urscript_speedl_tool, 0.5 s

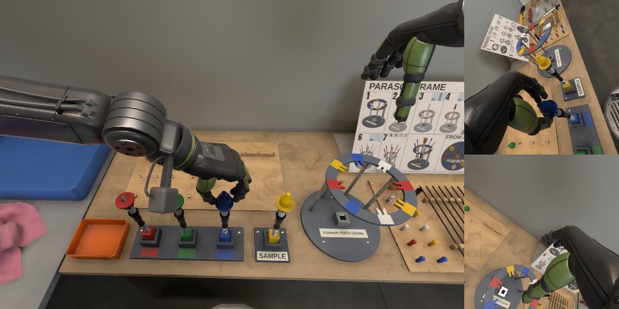R 252 209 323, 0 100 0, 0 0 100, 96, tips 15 -12 123, 21 106 124, 4 106 125, -13 107 122, -28 104 102. L -16 381 225, -1 100 0, -96 -1 -28, 30, tips 15 -24 124, 24 -70 125, 7 -69 125, -10 -40 66, -21 -39 60. Base. Head 0 49. Camera 621, 0 75 66, 100 0 0

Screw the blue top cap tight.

speedl(in_tool([0.000, 0.000, 0.000, 0.00, 0.00, 0.00]), a=5) # right
rq_move(0) # right
set_thumb([0.000, 0.000, 0.000]) # right
set_index([0.000, 0.000, 0.000]) # right
set_middle([0.000, 0.000, 0.000]) # right
set_ring([0.000, 0.000, 0.000]) # right
set_little([0.000, 0.000, 0.000]) # right
speedl(in_tool([0.003, 0.001, -0.002, 0.00, 0.00, -1.43]), a=5) # left
rq_move(175) # left
set_thumb([0.000, 0.000, 0.000]) # left
set_index([0.000, 0.000, 0.000]) # left
set_middle([0.000, 0.000, 0.000]) # left
set_ring([0.000, 0.000, 0.000]) # left
set_little([0.000, 0.000, 0.000]) # left
set_base([0.000, 0.000, 0.000])
set_head([0.00, 0.00])
